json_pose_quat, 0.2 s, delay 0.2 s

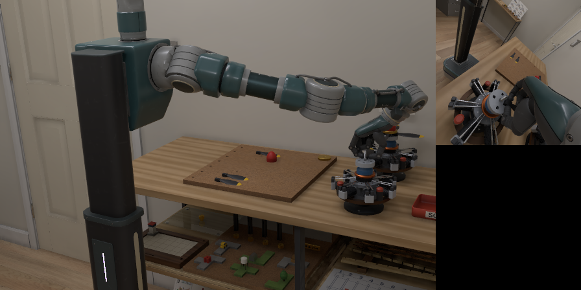R 427 -527 143, -1 4 -100, -7 100 4, 4, tips 17 33 106, 18 58 108, 6 45 63, -10 43 56, -22 41 51. Base. Camera -1105 -952 695, 82 49 -30, 50 -86 -5
{"arm": {"position": [0.427, -0.527, 0.143], "rotation": [0.007, 0.035, -0.999, -0.020], "gripper": 0.004, "thumb": [0.017, 0.033, 0.106], "index": [0.018, 0.058, 0.108], "middle": [0.006, 0.045, 0.063], "ring": [-0.010, 0.043, 0.056], "little": [-0.022, 0.041, 0.051]}, "base": [0.000, 0.000, 0.000]}

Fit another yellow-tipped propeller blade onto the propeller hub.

{"arm": {"gripper": 0.010, "thumb": [0.017, 0.028, 0.107], "index": [0.017, 0.065, 0.108], "middle": [0.006, 0.044, 0.069], "ring": [-0.010, 0.042, 0.060], "little": [-0.022, 0.040, 0.055]}}
